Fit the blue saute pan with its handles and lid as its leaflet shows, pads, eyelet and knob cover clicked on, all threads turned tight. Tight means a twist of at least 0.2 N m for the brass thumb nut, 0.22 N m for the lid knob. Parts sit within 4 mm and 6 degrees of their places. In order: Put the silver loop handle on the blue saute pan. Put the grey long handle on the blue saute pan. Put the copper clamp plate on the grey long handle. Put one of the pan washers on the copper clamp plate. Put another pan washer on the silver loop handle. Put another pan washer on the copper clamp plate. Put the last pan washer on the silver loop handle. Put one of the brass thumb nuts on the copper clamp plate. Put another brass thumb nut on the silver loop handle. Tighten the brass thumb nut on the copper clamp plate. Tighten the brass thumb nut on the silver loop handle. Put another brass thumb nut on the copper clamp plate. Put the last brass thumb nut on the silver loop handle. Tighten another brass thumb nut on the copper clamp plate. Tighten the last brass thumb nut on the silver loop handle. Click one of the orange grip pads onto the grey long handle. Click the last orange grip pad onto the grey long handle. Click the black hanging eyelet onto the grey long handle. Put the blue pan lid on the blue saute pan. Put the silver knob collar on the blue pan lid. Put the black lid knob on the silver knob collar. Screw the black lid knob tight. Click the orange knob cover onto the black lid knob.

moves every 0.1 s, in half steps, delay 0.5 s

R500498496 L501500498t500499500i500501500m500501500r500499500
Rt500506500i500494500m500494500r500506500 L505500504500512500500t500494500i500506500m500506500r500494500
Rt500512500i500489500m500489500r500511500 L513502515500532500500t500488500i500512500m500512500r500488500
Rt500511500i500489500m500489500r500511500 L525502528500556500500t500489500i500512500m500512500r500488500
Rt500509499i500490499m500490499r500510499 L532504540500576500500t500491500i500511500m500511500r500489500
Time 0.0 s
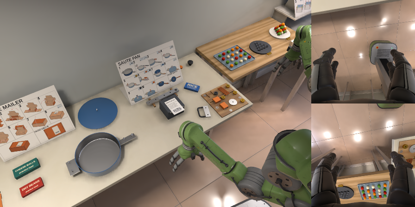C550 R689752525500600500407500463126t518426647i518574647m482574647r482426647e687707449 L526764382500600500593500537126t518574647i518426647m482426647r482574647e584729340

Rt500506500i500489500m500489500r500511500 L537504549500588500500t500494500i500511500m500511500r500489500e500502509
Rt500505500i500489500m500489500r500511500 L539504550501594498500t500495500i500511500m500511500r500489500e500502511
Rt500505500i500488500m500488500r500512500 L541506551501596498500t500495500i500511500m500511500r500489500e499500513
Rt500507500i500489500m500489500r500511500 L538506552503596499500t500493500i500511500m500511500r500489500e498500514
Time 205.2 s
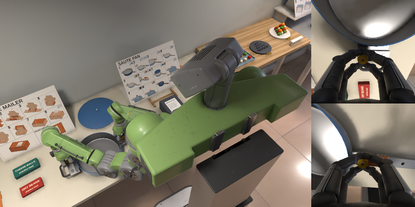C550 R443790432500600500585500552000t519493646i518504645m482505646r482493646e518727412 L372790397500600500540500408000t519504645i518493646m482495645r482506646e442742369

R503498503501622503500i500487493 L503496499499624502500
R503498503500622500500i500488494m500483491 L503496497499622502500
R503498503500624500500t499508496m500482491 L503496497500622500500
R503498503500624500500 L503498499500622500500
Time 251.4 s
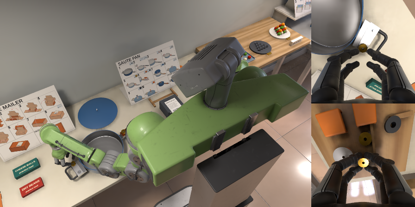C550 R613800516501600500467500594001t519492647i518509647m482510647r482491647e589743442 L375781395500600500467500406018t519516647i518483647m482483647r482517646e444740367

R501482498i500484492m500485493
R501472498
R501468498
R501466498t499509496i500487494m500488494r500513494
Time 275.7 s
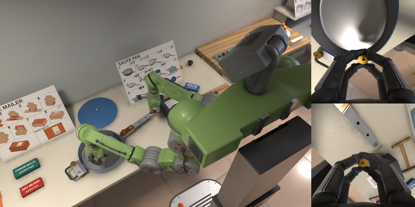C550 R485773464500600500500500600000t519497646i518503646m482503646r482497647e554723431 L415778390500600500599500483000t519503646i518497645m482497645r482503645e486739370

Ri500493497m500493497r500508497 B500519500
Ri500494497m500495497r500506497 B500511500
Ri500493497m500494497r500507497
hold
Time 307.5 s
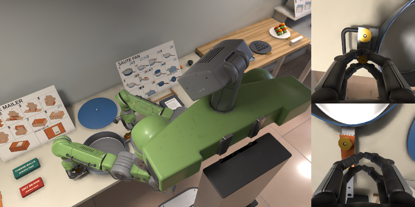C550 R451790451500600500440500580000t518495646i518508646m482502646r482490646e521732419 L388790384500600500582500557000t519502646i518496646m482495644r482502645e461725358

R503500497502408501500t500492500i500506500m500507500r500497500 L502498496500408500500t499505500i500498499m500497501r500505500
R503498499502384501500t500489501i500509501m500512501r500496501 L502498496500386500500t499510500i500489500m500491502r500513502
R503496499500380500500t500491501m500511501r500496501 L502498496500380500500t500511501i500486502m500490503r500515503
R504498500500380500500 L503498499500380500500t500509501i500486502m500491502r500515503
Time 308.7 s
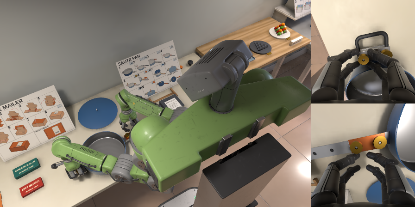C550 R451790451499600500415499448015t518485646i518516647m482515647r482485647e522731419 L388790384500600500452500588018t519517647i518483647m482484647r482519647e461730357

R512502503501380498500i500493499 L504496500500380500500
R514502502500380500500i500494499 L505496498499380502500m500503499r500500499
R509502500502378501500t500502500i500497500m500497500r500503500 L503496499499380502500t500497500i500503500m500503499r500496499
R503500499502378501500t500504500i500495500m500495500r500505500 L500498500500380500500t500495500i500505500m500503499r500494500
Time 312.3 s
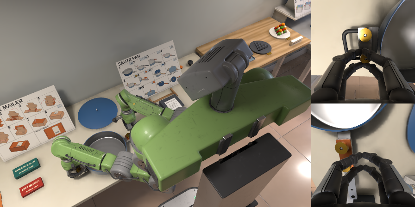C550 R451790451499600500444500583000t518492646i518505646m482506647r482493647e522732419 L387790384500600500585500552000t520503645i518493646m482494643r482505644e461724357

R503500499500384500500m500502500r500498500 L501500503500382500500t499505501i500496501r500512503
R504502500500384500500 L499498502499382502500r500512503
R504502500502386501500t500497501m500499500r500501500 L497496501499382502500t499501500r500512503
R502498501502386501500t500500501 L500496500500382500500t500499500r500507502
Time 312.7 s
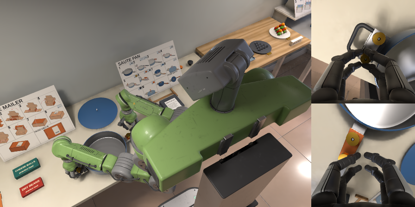C550 R451789451499600500406499534010t518486646i518512646m482513646r482487646e522731419 L388790383500600500537500593005t520511646i518491646m482488646r482505644e461727357

R501498498501392498500t500496500i500504500m500504500r500496500 L501498498500382500500t500498500r500500501
R501494498500430500500t500492500i500508500m500508500r500492500 L503498499500382500500r500496500
R500492500 L503498499500382500500r500495499
R498494504 L503498499500382500500r500495499e497510501
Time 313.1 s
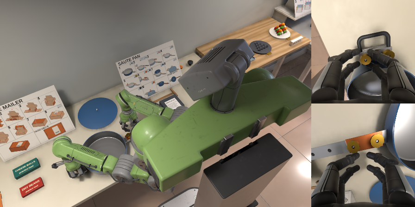C550 R451790451500600499412499453015t518484646i518516646m482517646r482483646e522731419 L388791384500600500454500589016t518517647i518485647m482485647r482517647e461730357

R493496506 L503498499500382500500r500497499
R491498505 L503498499500382500500m500502499r500499499
R489496504 L500498500500382500500
R489498504 L501500498500384500500m500504499
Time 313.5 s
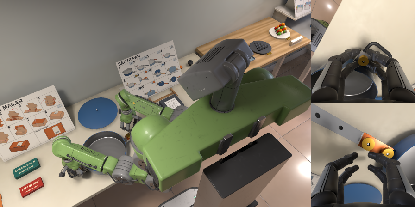C550 R451789451500600500455500411026t518479647i518521646m482521646r482479646e521730419 L388790384500600500403500524015t518515647i518485647m482484647r482518648e461734358

R492498503 L501498498502384501500m500504499
R497498501 L503498497502382501500
L504496500500382500500m500503499
L503496499500382500500
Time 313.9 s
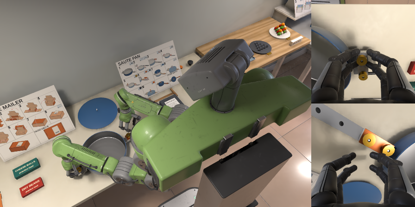C550 R449789452500600500455500411032t518476647i518524646m482524646r482476647e520728420 L388790384500600500419500442014t518515647i518485647m482483647r482515646e460737358

L503498499500382500500m500501500
L501498498500382500500m500499501
L498498499502382501500m500498500
L495498498502382501500m500499500
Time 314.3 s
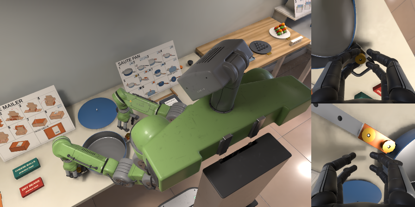C550 R447789453500600500455500411032t518476647i518524646m482524646r482476647e518726421 L388790384500600500490500400015t518515647i518485647m482485647r482515646e460740358

L500500496500390500500t500502500i500496500m500497500r500502500
R503498499 L499496493500430500500t500508500i500489500m500492500r500508500
L501494494500472500500t500509499i500488499m500491500r500509500
L501496492t500508499i500492500
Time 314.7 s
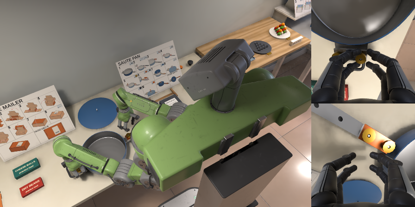C550 R447789453499600500455499411032t518476647i518524646m482524646r482476647e518726421 L388790384500600500569500427013t518515647i518487646m482486647r482515646e460743358

L502498490t500503500i500498500
L501498487i500501500
L498498484t500499500i500502500
L498498484t500499500
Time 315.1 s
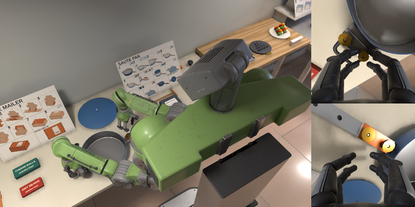C550 R446789453500600500455500411032t518476647i518524646m482524646r482476647e518726421 L387790383500600500598500482025t518520647i518479647m482481647r482519646e459745358

L501498487
hold
L503498497
hold
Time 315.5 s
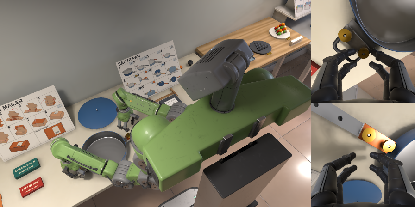C550 R447789453500600500455500411032t518476647i518524646m482524646r482476647e518726421 L387790381500600500599500483034t518525647i518475646m482476647r482524646e459745357

hold
hold
R503486499
R503474499
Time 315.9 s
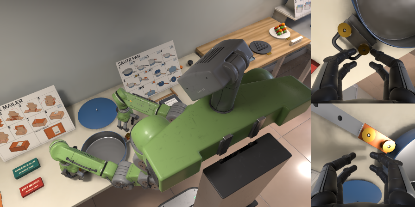C550 R447789453500600500455500411032t518476647i518524646m482524646r482476647e518726421 L387790379500600500598500483032t518524646i518476646m482476647r482524646e459745357

R503468499
R505472498
hold
R503494499
hold
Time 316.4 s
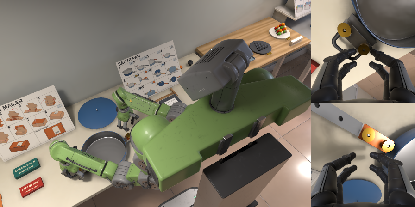C550 R446787453499600500455499411032t518476647i518524646m482524646r482476647e518725421 L387790379500600500598500483032t518524646i518476646m482476647r482524646e459745357

hold
L505498504t500497500i500502500m500503500r500498500
L505498509t500495500i500505500m500505500r500496500
L505498509m500505500
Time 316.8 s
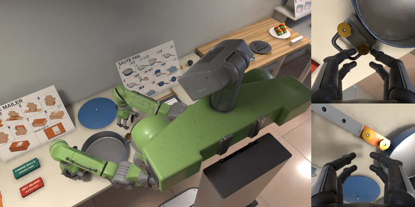C550 R447783453500600500455500411032t518476647i518524646m482524646r482476647e518725421 L387790379500600500598500483032t518524646i518476646m482476647r482524646e459745357

Lt500495500i500505500m500505500r500496500
Lt501500500i500505500m500505500r500496500
Lt500501500i500501500m500505500r500496500
Li500499500m500505500r500496500
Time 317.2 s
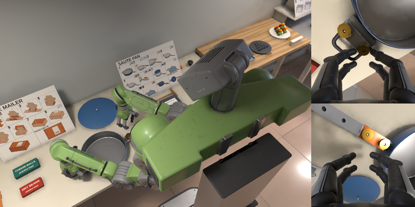C550 R447783453500600500455500411032t518476647i518524646m482524646r482476647e518725421 L387790380500600500598500483030t518523646i518477646m482477647r482523646e459745357

Li500499500m500505500r500496500
Lm500505500r500496500
L503498499500504500500m500505500r500496500
L500498500500516500500m500505500r500496500
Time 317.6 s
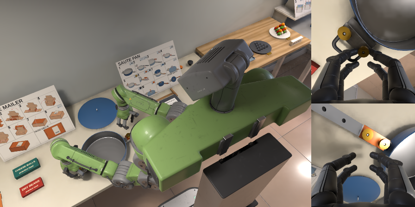C550 R447783453500600500455500411032t518476647i518524646m482524646r482476647e518725421 L387790381500600500598500483023t519520647i518481647m482483647r482519646e459745357

L498498499500530500500m500505500r500496500
L496498500500538500500m500505500r500496500
L496498500501540503500r500496500
L497498503501542503500r500496500
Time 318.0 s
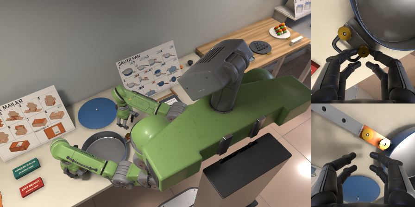C550 R447783453500600500455500411032t518476647i518524646m482524646r482476647e518725421 L387790381500600500598500482025t518521647i518480647m482489647r482514646e459745357

Re497500501 L497498503500540500500r500495500e495486502
L497496503500540500500t500494498i500509497m500509496r500492497
L498496504500540500500t500482493i500525489m500524486r500478487
L498498504500540500500t500473487i500538479m500537473r500466475
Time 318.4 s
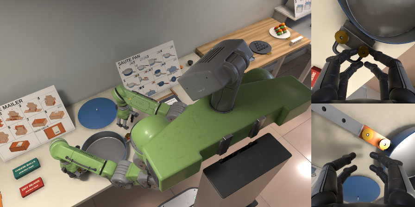C550 R447783453500600500455500411032t518476647i518524646m482524646r482476647e518725421 L386790381500600500592500461025t518521647i518480647m482494647r482510646e458744357

L498498504500538500500i500537479r500466476
L501496503500524500500t500477489i500533482m500533477r500469480
Lt500483493i500526488m500526484r500476486
Lt500480491i500530485m500531480r500472483
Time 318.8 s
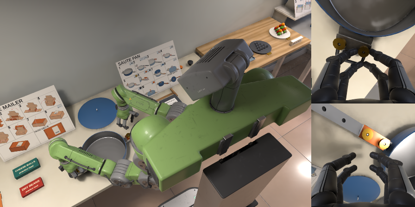C550 R446783453500600500455500411032t518476647i518524646m482524646r482476647e517725421 L385790381500600500577500436023t518520646i518481647m482495647r482507647e457742358

Lt499476489i500534481m500534476r500468479
L503496499500502500500t499472486i500540476m500539470r500463473
L502496501500516500500t499469483i500543472m500542465r500460468
L500496504500532500500
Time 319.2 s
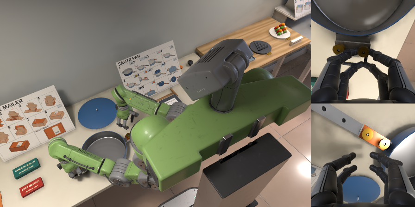C550 R447783453500600500455500411032t518476647i518524646m482524646r482476647e518725421 L384791382500600500561500421019t519518646i518483646m482496646r482506645e456741358

L500496504502540501500
L500496504502538501500r500460469
L501496503500524500500
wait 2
L502496501500512500500
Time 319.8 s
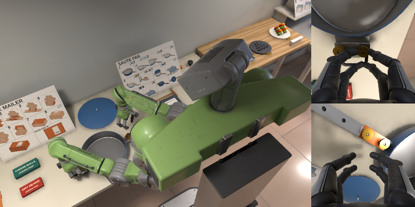C550 R447783453500600500455500411032t518476647i518524646m482524646r482476647e518725421 L384791383500600500552500415019t519517646i518483646m482497646r482506645e456741358

L501496503500524500500
L503496503500528500500
L503496503502526501500
L502496501502516501500
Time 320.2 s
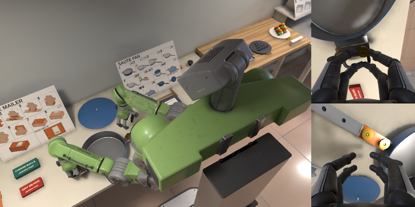C550 R447783453500600500455500411032t518476647i518524646m482524646r482476647e518725421 L383791383500600500537500407018t519517645i518483646m482497646r482506645e456740359

L503496499500508500500
hold
hold
L503496499
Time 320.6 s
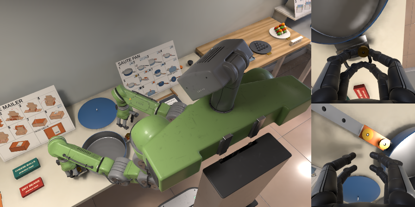C550 R447783453500600500455500411032t518476647i518524646m482524646r482476647e518725421 L383791384500600500525500403018t519517645i518483646m482497646r482506645e455739359

hold
R513498490500504500500 L502496501500508500500
R530498476500512500500 L503496503500520500500
R543498466500518500500 L503496503499530502500
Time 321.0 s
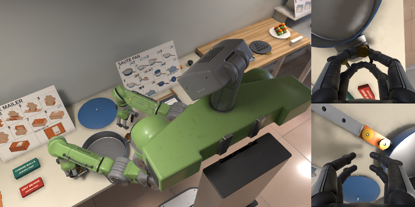C550 R447783453500600500455500411032t518476647i518524646m482524646r482476647e518725421 L383791384500600500517500402018t519517645i518483646m482497646r482506645e455739359

R547498464500518500500 L503496503499532502500
R534498471500514500500 L503496503500526500500
R517498486
R506498496 Li501543472
R503498499 Li501543472
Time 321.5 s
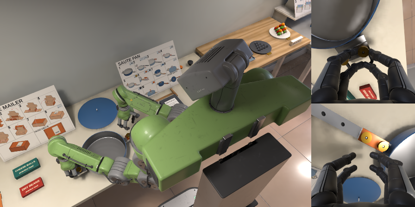C550 R449783451500600500451500413032t518476647i518524646m482524646r482476647e520728419 L383791385501600500512500401018t519517645i518483646m482497646r482506645e455739359

Li501543472
R504504500500502500500 L503496497500494500500i501543472
R504516502 L504496495500480500500i502543472
R504524502 L503496493500468500500i502543472
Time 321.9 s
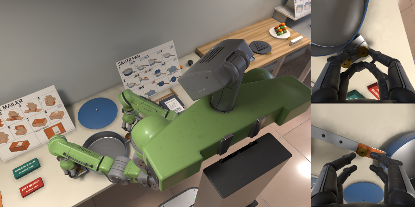C550 R455783445499600500443499418032t518476647i518524646m482524646r482476647e526735415 L383791385500600500496500400018t519517645i518483646m482497646r482506645e455739360

R504526502 L503496493500464500500i502543472
R504520500 L502496495500470500500t500484493i501525489m500524486r500477487
L502496495500482500500t501500500i500501500m500501500r500499500
Lt501501500i500499500m500499500r500501500
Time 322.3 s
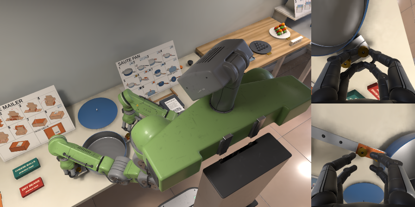C550 R455783445499600500443500418032t518476647i518524646m482524646r482476647e526735415 L383791385500600500498500400018t519517645i518483646m482497646r482506645e455739359

R503498499 L503498499500498500500t501501500i500499500m500499500r500501500
L503494499t500502499i500499499m500499499r500501499
L503486499i500499499m500498499r500502499
L503476499t500508500i500493499m500489499r500511500
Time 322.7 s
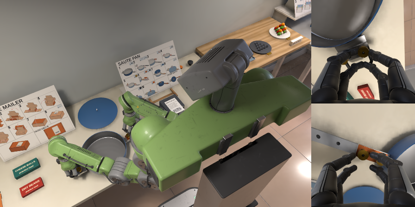C550 R455789446500600500443500418032t518476647i518524646m482524646r482476647e527736416 L383791384500600500521500402019t518517646i518483646m482497646r482506645e455740359

L503468499t500507501i500493500m500484500r500514501
L504464500t500504501i500495501m500485501
L504466500t500499501i500500501r500507501
L503476499t500497500i500502500
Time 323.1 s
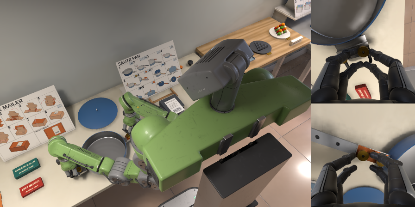C550 R456789445499600500443500418032t518476647i518524646m482524646r482476647e527736415 L383790384500600500524500403025t519520646i518480647m482494647r482509646e455740359

L503488499m500498500r500502500
Lt500499500
hold
hold
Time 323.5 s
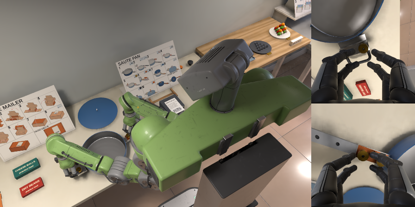C550 R456789445499600500443500418032t518476647i518524646m482524646r482476647e527736415 L383784384500600500524500403038t518527646i518474646m482481646r482520646e455738359

R502498501t500505500i500495500m500495500r500505500
R500500500
Rt500505500r500505500
Rt500505500i500495500m500495500r500505500
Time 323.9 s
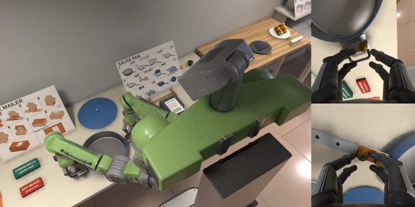C550 R456789445499600500443500418032t518476647i518524646m482524646r482476647e527736415 L383781384500600500524500403033t518524646i518475646m482476647r482524647e454736359

Rt501500500i500501500m500495500r500505500
Ri500501500r500505500
Rt500499500m500495500r500505500
Rm500495500r500505500
Rr500505500
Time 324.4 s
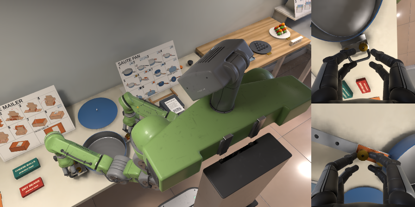C550 R455789446500600500443500418023t518480647i518520647m482519646r482481647e526736416 L383781384500600500524500403033t518524646i518475646m482476647r482524647e454736359

R503498499500502500500m500495500r500505500
R504498502500516500500m500495500r500505500
R505498504500530500500m500495500r500505500
R507498505500538500500m500495500r500504500
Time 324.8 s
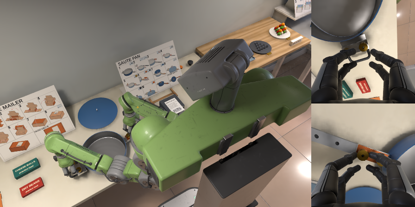C550 R455789446499600500443500418025t519480647i518521647m482514646r482487647e526736416 L383781384500600500524500403033t518524646i518475646m482476647r482524647e454736359

R509498504500540500500t500513495i500483494m500485492r500516492
R507500503500542500500t500526488i500467483m500469479r500531479
R507500503500542500500t500527487i500464481m500467477r500533476
R508498501500540500500t500520491i500473487m500475484r500526483
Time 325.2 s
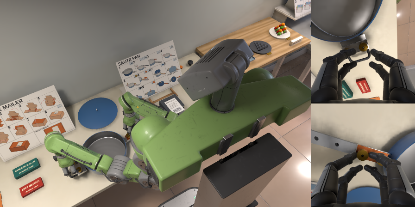C550 R455789446500600500437500423025t519480647i518521647m482508647r482492647e526736416 L383781384500600500524500403033t518524646i518475646m482476647r482524647e454736359

R509498500500540500500t500523489i500470484m500472481r500529480
R509498500500540500500t500520491i500474488m500475485r500525484
R509498500500538500500t501523489i500470484m500471481r500529480
R505498498500524500500t501526487i500465481m500468477r500533476
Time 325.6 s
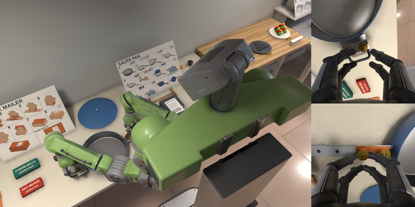C550 R456789447500600500417500444019t518482646i518517645m482505645r482495646e527736416 L383781384500600500524500403033t518524646i518475646m482476647r482524647e454736359

R503498497t501529484i500462477m500465473r500536472
Rt500532482i500459474m500462469r500539468
hold
R502496495500502500500t500531483
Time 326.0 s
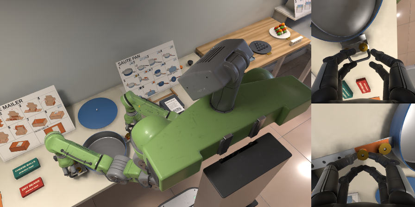C550 R458789448500600500404500471019t518482646i518517645m482505645r482495646e528737416 L383781384500600500524500403033t518524646i518475646m482476647r482524647e454736359

R504496495500516500500m500462470r500539469
R506498496499530502500
R508498497499538502500
R509496495500538500500
R507496494500540500500
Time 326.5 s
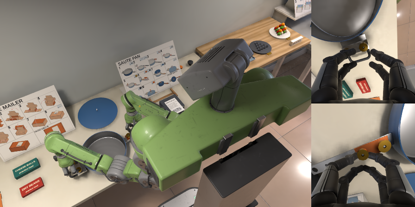C550 R458789448500600500403500478018t518483646i518517645m482505645r482496645e528737416 L383781384500600500524500403033t518524646i518475646m482476647r482524647e454736359

R507498494500538500500
R504496495499524502500
hold
hold
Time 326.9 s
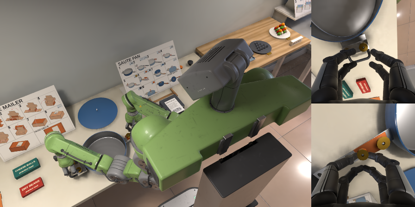C550 R459789448500600500400500496017t518483646i518517645m482505645r482496645e529738416 L383781384500600500524500403033t518524646i518475646m482476647r482524647e454736359

R502496495500516500500
R505496493500532500500
R505496493500538500500
R505496493499536502500
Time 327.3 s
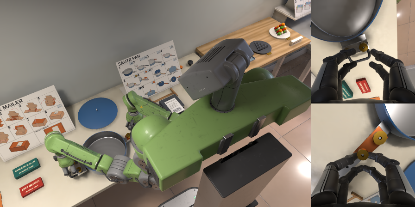C550 R460789448500600501402500520018t518483646i518517645m482505645r482496645e530739416 L383781384500600500524500403033t518524646i518475646m482476647r482524647e454736359

R502496495499524502500
hold
hold
R501496494500516500500
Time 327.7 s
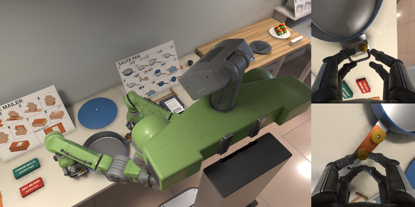C550 R461789448500600501405500532018t518483646i518517645m482505645r482496645e530739415 L383781384500600500524500403033t518524646i518475646m482476647r482524647e454736359

R503496493500532500500
R503496493499538502500
R503496493499536502500
R501496494499522502500
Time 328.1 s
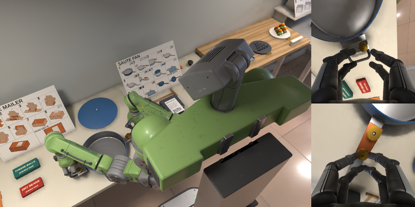C550 R462789448500600500412500548018t518483646i518517645m482505645r482496645e531740415 L383781384500600500524500403033t518524646i518475646m482476647r482524647e454736359

Ri499459474
R497496497500502500500i499459474
Ri499459474
Ri499459474
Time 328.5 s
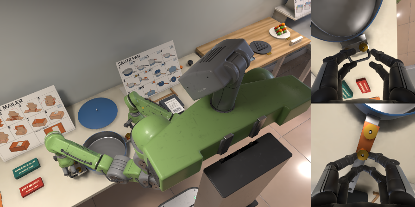C550 R463789447500600500422500563018t518483646i518517645m482505645r482496645e532740415 L383781384500600500524500403033t518524646i518475646m482476647r482524647e454736359

Rt501524488i499467482m500469479r500531478
Rt500509497i500488496m500488495r500512495
Rt500499500i500500501m500501500r500500501
Rt500499500i500501500r500499500
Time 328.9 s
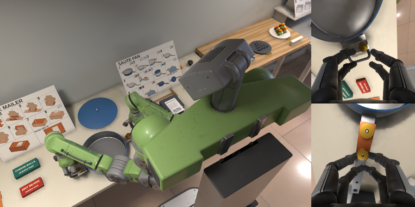C550 R463789447500600500429500571018t518483646i518517645m482505645r482496645e532741415 L383781384500600500524500403033t518524646i518475646m482476647r482524647e454736359

Rt500499499i500501499m500501499r500499499
Rt500499499i500502499m500501499r500498499
R501498498t500496500i500505500m500506500r500493500
Rt501493500i500509501m500515501r500486500
Rt501493500i500507501m500515501r500485501
Rt501498501i500502501m500511501
